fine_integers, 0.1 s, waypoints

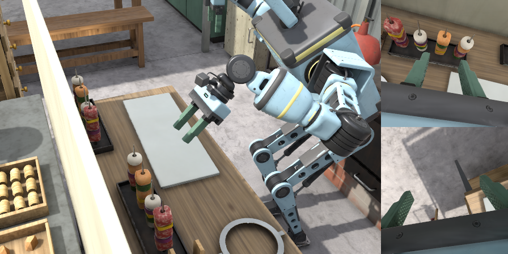R 363 -231 236, 0 0 -100, 0 100 0, 110. L 619 475 249, 69 15 -71, 22 -98 1, 48. Base. Camera 771 1260 848, -17 -79 -59, -98 20 2
36330,-23118,23648,-6,-31415,-4,11000,61944,47456,24854,-28157,-3130,-11698,4847,0,0,0

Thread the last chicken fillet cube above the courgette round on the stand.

done
